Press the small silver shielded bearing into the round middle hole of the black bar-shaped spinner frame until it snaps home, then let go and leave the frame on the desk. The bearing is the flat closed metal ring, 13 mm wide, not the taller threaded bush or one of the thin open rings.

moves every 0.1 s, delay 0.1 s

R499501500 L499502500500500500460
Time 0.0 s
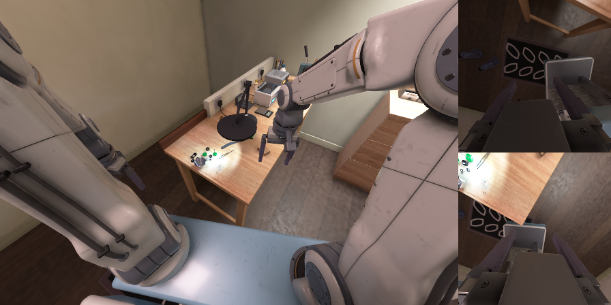C548 R539614334500600500599500484080e544509275 L413624316500600500599500484080e444508280

L503501502500499500460
L510499505500498501460
L515503512501496501469
R499500501 L517510521501493500500
L526515530501489500500
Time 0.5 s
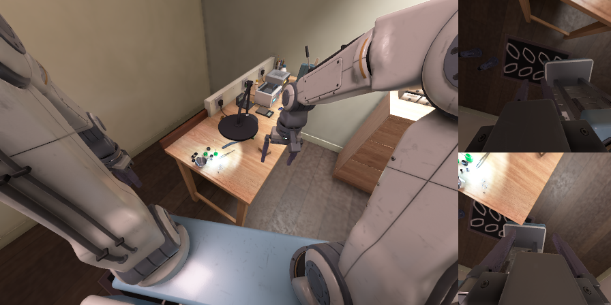C548 R542613334500600500599500484080e547508274 L417624318499600500599501486019e448507279

L534518539502485500500
L541519546502482500500
L544521549502481500500
L545522551502481500500
L546523552503481500500
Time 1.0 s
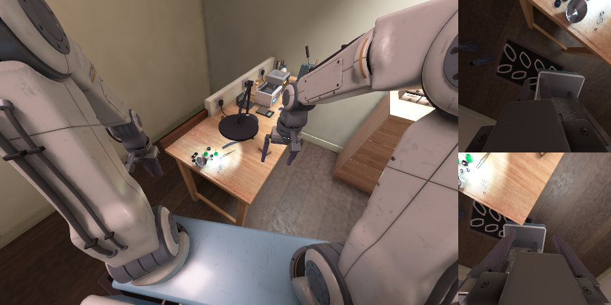C548 R542613334500600500599500484080e548508274 L430630332499600502600501505019e449509289

L546523552503480500500
L546523552503480500500
L546523552503480500500
L546523552503480500500
L546523552503480500500
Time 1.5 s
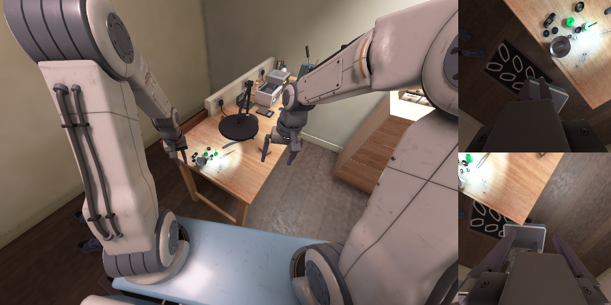C548 R542613334500600500599500484080e548508273 L449639352497600504595502531019e455516307

L545523552502481500500
L544522551502481500500
L543522549502481500500
L539523544503482500500
L533525537503484500500
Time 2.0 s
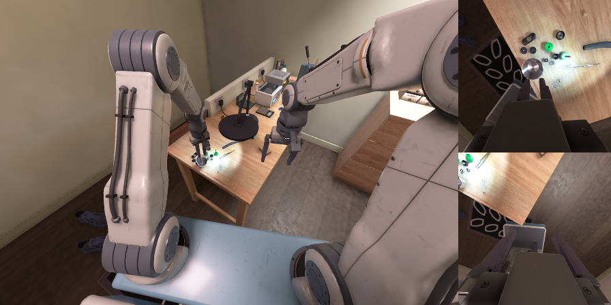C548 R542613334500600500599500484080e548508273 L467648372494600505584502555019e465528323

L523529526502485500500
L513534516502487500500
L506533508502489500500
L502528503501492500500
L500518501501495500500
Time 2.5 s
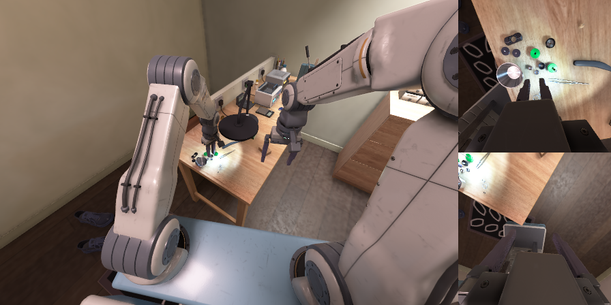C548 R542613334500600500599500484080e548508274 L476661382492599507570500572019e471540332

hold
L499504500
hold
hold
hold
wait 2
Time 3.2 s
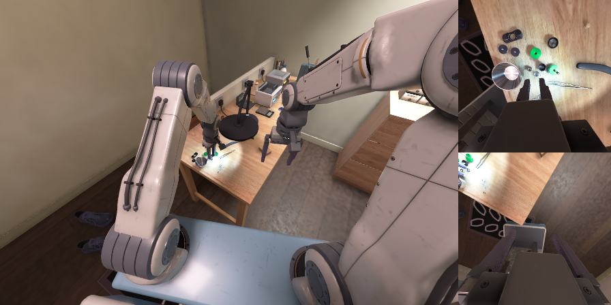C548 R542613334500600500599500484080e548508274 L476664382492599507567500574019e472542334

L499501501
L498501501
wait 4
L500501501
L500503501500501500500
L500506502
L500507502500502500500
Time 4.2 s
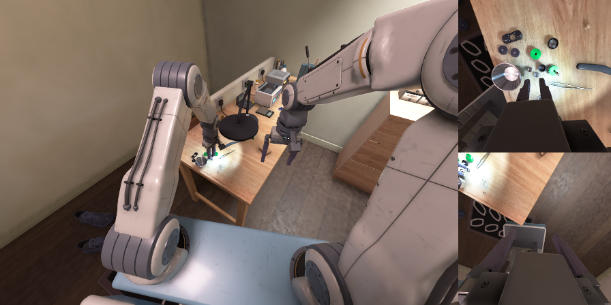C548 R542613334500600500599500484080e548508274 L476664383492599507568500574019e472543334

L500508503
L500508503500502500500
L500508502
L500508502
L500508501500501500500
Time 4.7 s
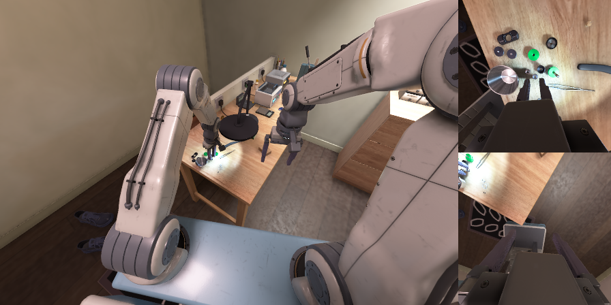C548 R542613334500600500599500484080e548508274 L476667384492599507569500572019e472545336

L500508501
L500508501
L500508501
L500508501
L499508500
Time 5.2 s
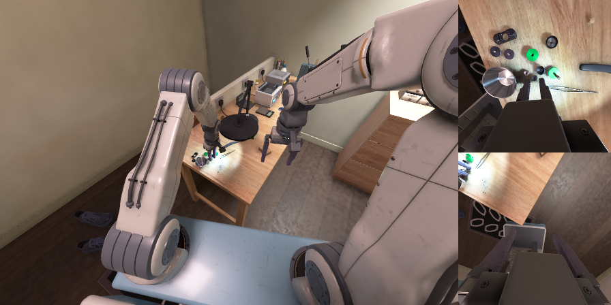C548 R542613334500600500599500484080e548508274 L477670384492599507570500572019e473547337

L499508500
L499508500
L499508500
L499508500
L499501500
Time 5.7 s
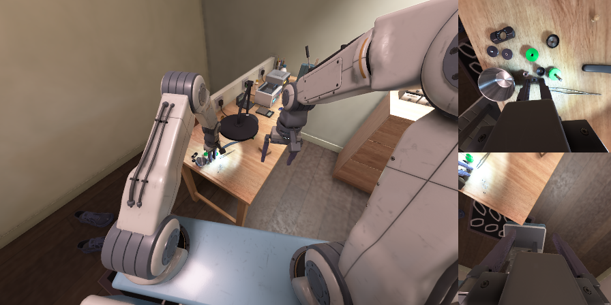C548 R542613334500600500599500484080e548508274 L477673384492599508570500572019e473549338

hold
hold
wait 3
L497500502
L495499504
L495499505
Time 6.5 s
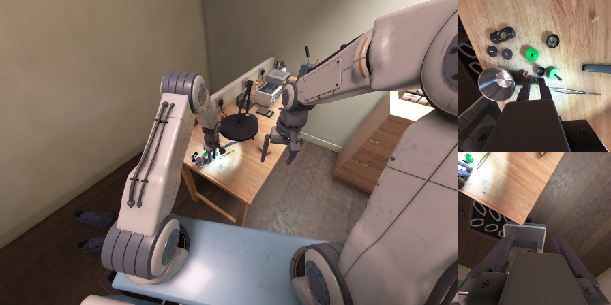C548 R542613334500600500599500484080e548508274 L477673384492599508570500572019e473549338

hold
hold
hold
L499501500500500500481
hold
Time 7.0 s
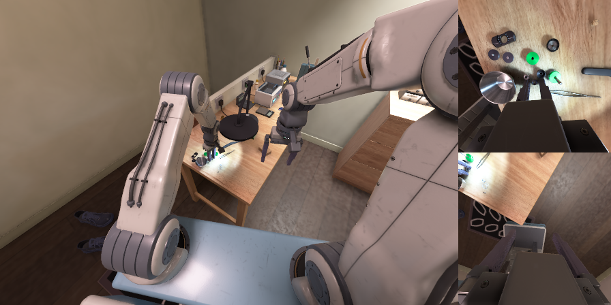C548 R542613334500600500599500484080e548508274 L476672385492599507570500572019e472549338

L499501500
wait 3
L499496500500501500500
L499490500500503500500
L499480501500505499500
L498472501500508499500
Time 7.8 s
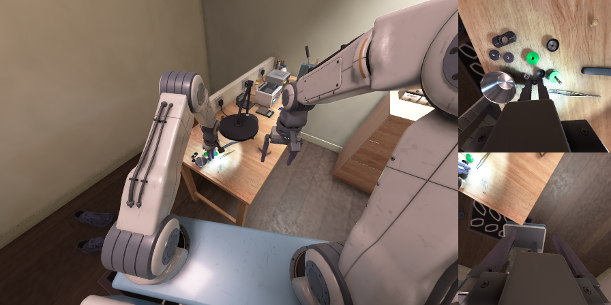C548 R542613334500600500599500484080e548508274 L475671385492599508570500571012e472549338

L494472502500510500500
L491477502500513500500
L488485504500517500500
L485491504499521500500
L483495505499523500500
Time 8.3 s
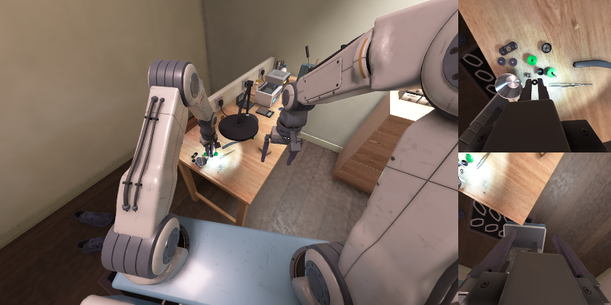C548 R542613334500600500599500484080e548508274 L473662386494599509580500560012e469542334

L481498505500524500500
L480500506500525500500
L480500506500525500500
L479501506500525500500
L479501506500525500500
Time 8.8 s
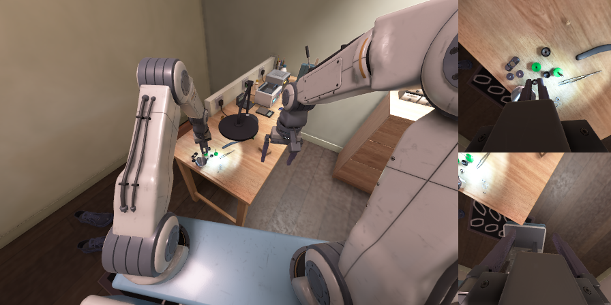C548 R542613334500600500599500484080e548508274 L467660388497599510595500531012e464541334

L479501506500525500500
L479500506500525500500
L479500506500525500500
L479500505500525500500
L479501505500526500500
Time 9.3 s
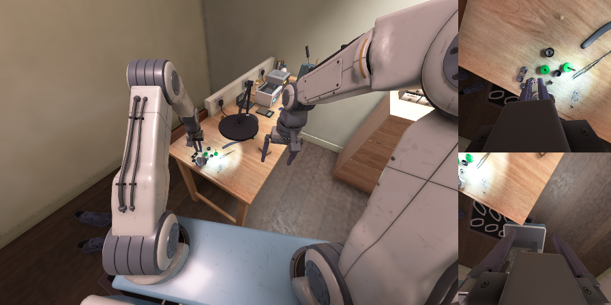C548 R542613334500600500599500484080e548508274 L459660390501599510600500497012e458542335

L479501506501525500500
L483504505501525500500
L487508504500525500500
L492511502500523501500
L495512501500519500500
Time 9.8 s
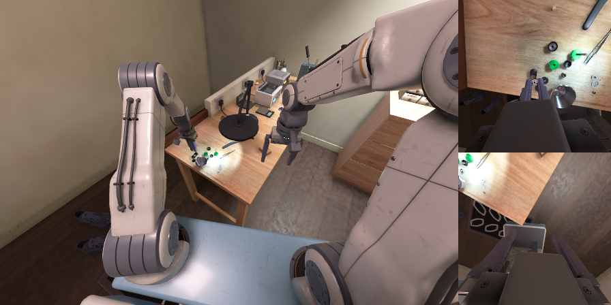C548 R542613334500600500599500484080e548508274 L452661392504599510593500463012e453544336

L498509500500512500500
hold
hold
hold
hold
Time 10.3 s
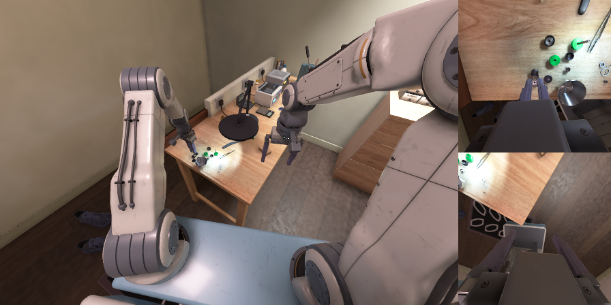C548 R542613334500600500599500484080e548508273 L451664392506599509585500448012e452547338

hold
L499504500498500501500
L499507500495500503500
L500512500490499506500
L500514500487499508500
L499514499487498508500
L498512499490499507500
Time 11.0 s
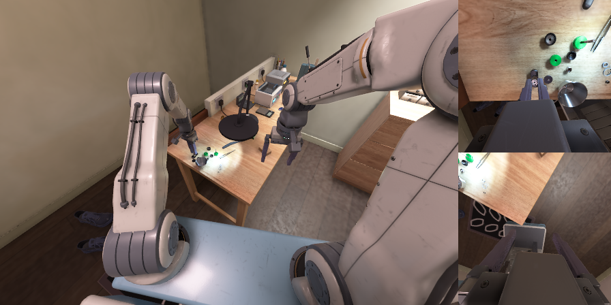C548 R542613334500600500599500484080e548508274 L451667392501600501586500448012e454551340

L498509499494499504500
L499508500497498502500
L500506500499492500500
L500505500499485500500
L500504501500482500500
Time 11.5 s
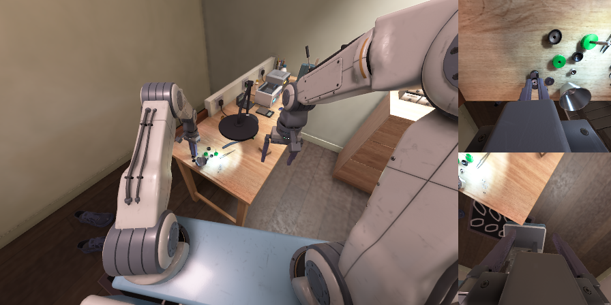C548 R542613334500600500599500484080e548508274 L451671392495599491587500451012e456558343

L500503501500485500500
L500504501500493500500
L500504501500502499500
L500504501500512499500
L500504501500520499500
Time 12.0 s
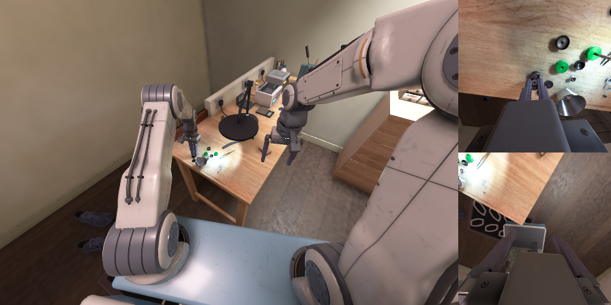C548 R542613334500600500599500484080e548508274 L451671392496599490594500465012e455559344

L500504501500524500500
L500504501500526500500
L500504501500522500500
L500504501501517499500
L500504501503507498500
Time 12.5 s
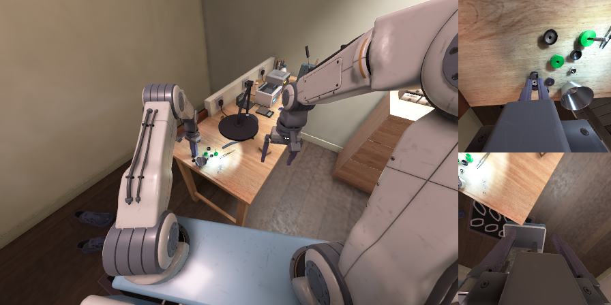C548 R542613334500600500599500484080e548508274 L451671393493599492580500440012e456559344

L500504501505498496500
L500504500506488495500
L500504500507481494500
L500504500509478494500
L500504500509478494500
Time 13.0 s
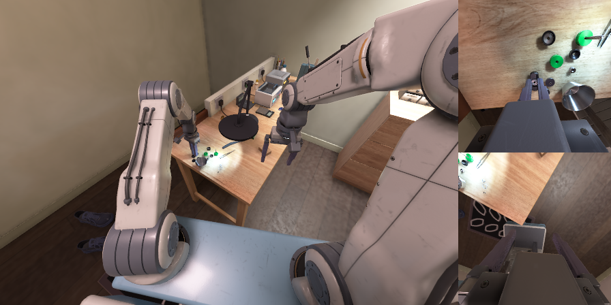C548 R542613334500600500599500484080e548508274 L451671393498600498582500443012e455556343

L499504500507484496500
hold
hold
hold
hold
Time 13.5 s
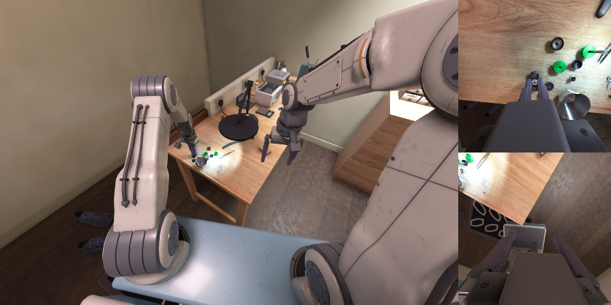C548 R542613334500600500599500484080e548508274 L451671393503600506592500460012e453553341

L499502500
L499501500500501500500
L499501501500506500500
L499500501500512500500
L500500501500512500500
hold
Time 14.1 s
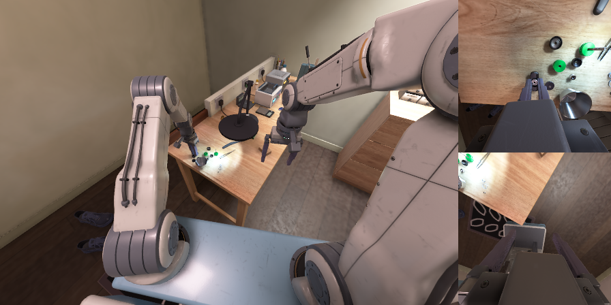C548 R542613334500600500599500484080e548508274 L451671393503600506589500454012e453553341

hold
hold
hold
L499500500500500499510
L499501500500500499506
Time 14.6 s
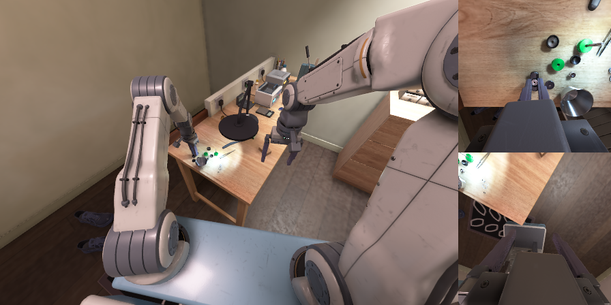C548 R542613334500600500599500484080e548508273 L452671393503600506586500450012e453553341

hold
L499501500500500500500
L499500500499500501500
L500498500494500504500
L500495501489500507500
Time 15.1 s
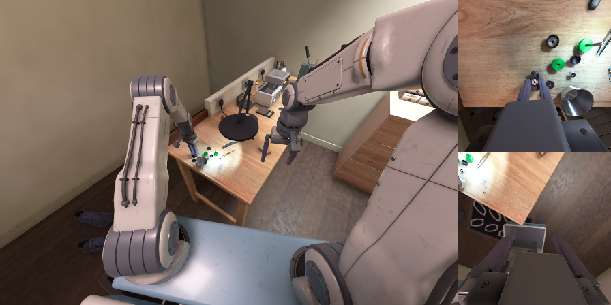C548 R542613334500600500599500484080e548508273 L451671393503600506586500450018e453553341

L499495501489500506500
hold
hold
L499501500499500501500
hold
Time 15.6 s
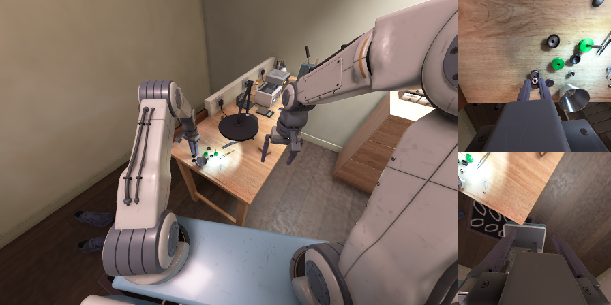C548 R542613334500600500599500484080e548508273 L451669393497600495586500450018e455556343

hold
hold
L500500500498503501482
L500500499496506502500
L500500499495508503500
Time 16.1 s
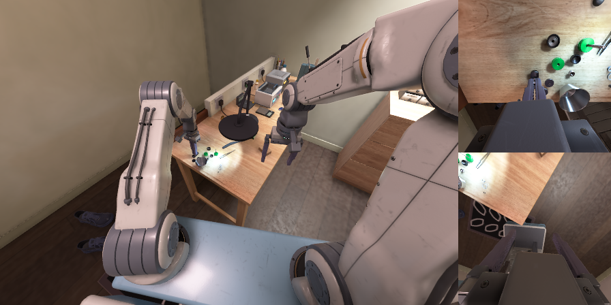C548 R542613334500600500599500484080e548508274 L451670393496600494586500448000e455556343

L500501499495508503500
L499502500496506503500
L499503500
L499505500
L499508499
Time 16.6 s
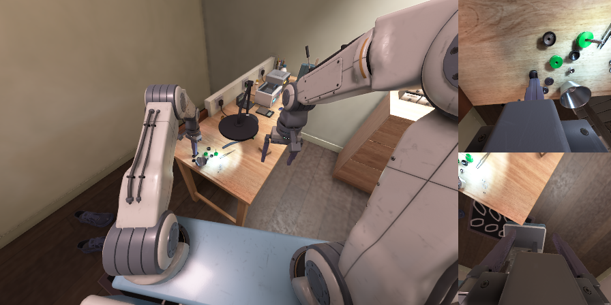C548 R542613334500600500599500484080e548508273 L452670393492599489581500441000e457559344

L500511498
L500515496
L500518495
L500521494499500499500
L500522494
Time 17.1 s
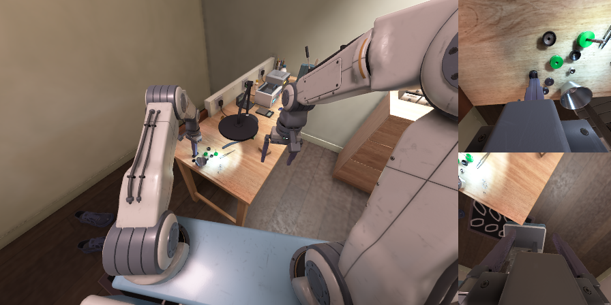C548 R542614334500600500599500484080e547508274 L451671393491599490581502441000e457560345

hold
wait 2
L500525493
L500527493499500499500
L500529492504500495500
L500529492510500490500
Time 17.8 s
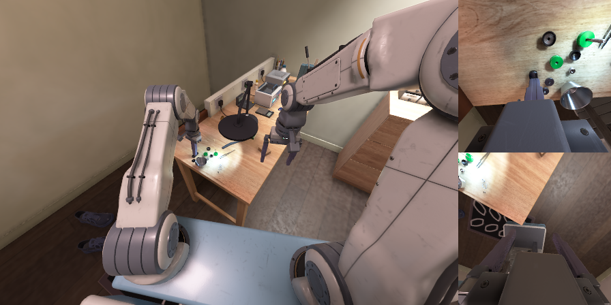C548 R541613334500600500599500484080e547509275 L451671394491599491581502441000e456560345

L501529492514500487500
L501529492513500487500
L500528492504500494500
L500528492494500502500
L500530492490500505500
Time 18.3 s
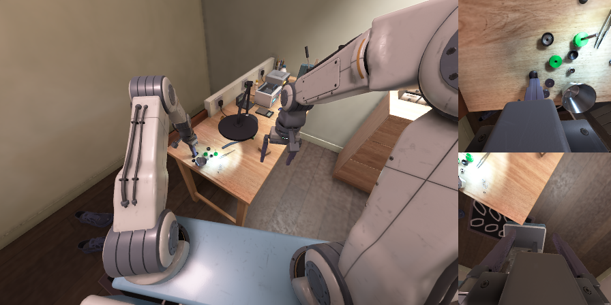C548 R541613334500600500599500484080e547509275 L451671394505599509581501441000e451553342

L501531492
L501533492
L501535492
L499503502500500500510
L499502502500500500505
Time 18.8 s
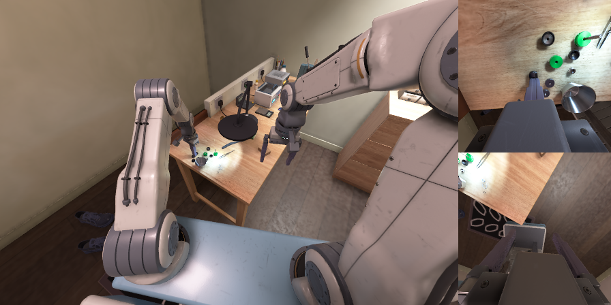C548 R541613334500600500599500484080e546509275 L450672394500600503581502441000e452555343

L499502502
hold
hold
L501501500
L500497500
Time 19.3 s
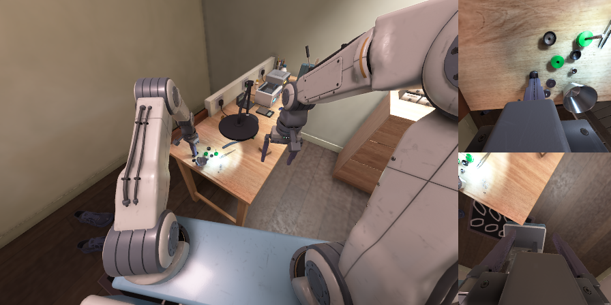C548 R542613334500600500599500484080e548508273 L451671393500600503581502441000e454554342

L499491500500500500540
L499478501500500500540
L499466499500500500532
L500455492
L500449484
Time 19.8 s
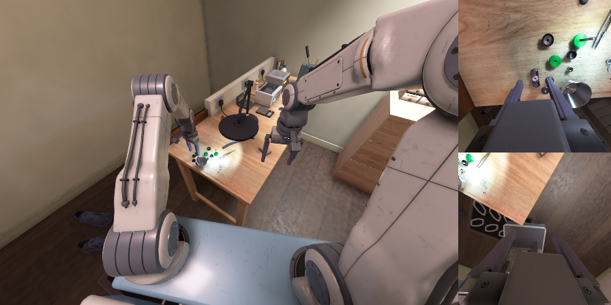C548 R542613334500600500599500484080e548508273 L451666393499600503581502441050e454550340

L501451478
L501457475
L500468478
L500478484
L499488491
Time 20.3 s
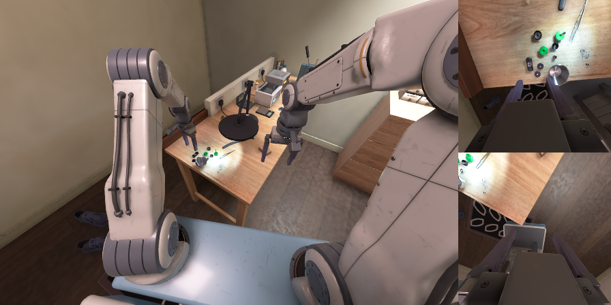C548 R542613334500600500599500484080e548508274 L452648386499600503581502441050e455535329

hold
L499499498
hold
hold
hold
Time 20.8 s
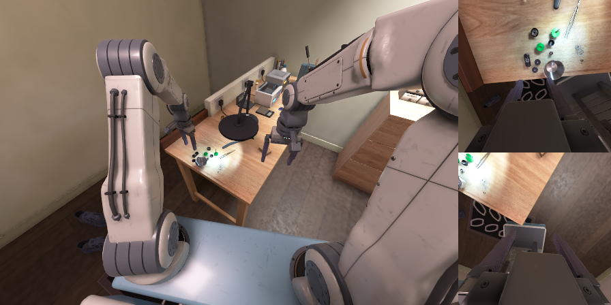C548 R542613334500600500599500484080e548508273 L452644383499600503581502441050e455532327

hold
hold
hold
hold
hold
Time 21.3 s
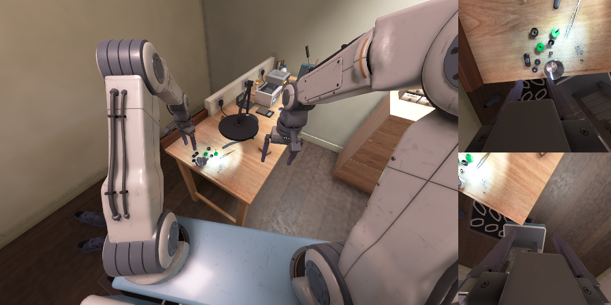C548 R542613334500600500599500484080e548508273 L452644383499600503581502441050e455532327

hold
hold
hold
hold
hold
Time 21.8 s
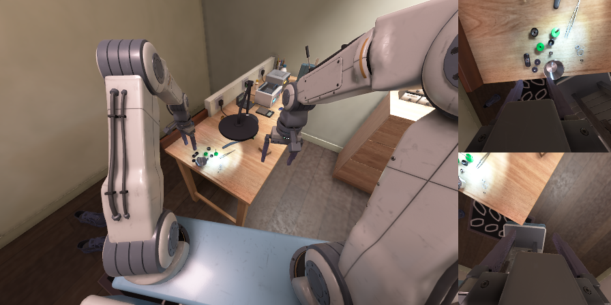C548 R542613334500600500599500484080e548508273 L452644383499600503581502441050e455532327

done
